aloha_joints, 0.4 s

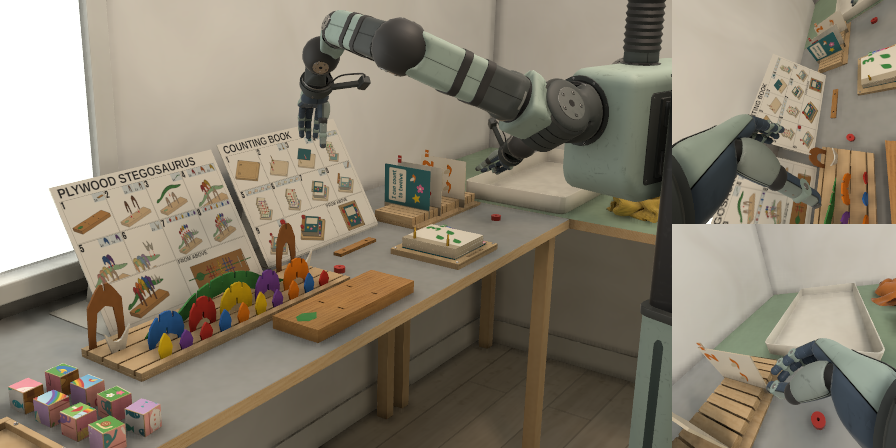R joints 91 34 57 76 31 46 44, 700 -282 137, 80 29 -53, 25 -96 -15, 7, tips 13 29 105, 20 49 105, 6 49 105, -8 34 56. L joints 148 61 36 92 50 -22 -79, 530 372 325, 0 1 -100, -91 41 1, 81, tips 13 10 103, 18 -89 104, 3 -89 105, -11 -90 102. Torso joints 749. Base. Camera -914 1408 694, 76 -57 -30, -60 -80 0
[2.583, 1.062, 0.634, 1.614, 0.865, -0.384, -1.373, 1.00, 0.013, 0.010, 0.103, 0.018, -0.089, 0.104, 0.003, -0.089, 0.105, -0.011, -0.090, 0.102, 1.587, 0.593, 1.003, 1.328, 0.548, 0.798, 0.770, 0.09, 0.013, 0.029, 0.105, 0.020, 0.049, 0.105, 0.006, 0.049, 0.105, -0.008, 0.034, 0.056, 0.749, 0.000, 0.000, 0.000]

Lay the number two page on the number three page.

[2.585, 1.063, 0.634, 1.615, 0.866, -0.383, -1.373, 1.00, 0.013, 0.010, 0.103, 0.018, -0.089, 0.104, 0.003, -0.089, 0.105, -0.011, -0.090, 0.102, 1.566, 0.533, 0.904, 1.204, 0.430, 0.857, 0.693, 0.09, 0.013, 0.029, 0.105, 0.020, 0.049, 0.105, 0.005, 0.049, 0.105, -0.008, 0.034, 0.055, 0.749, 0.000, 0.000, 0.000]
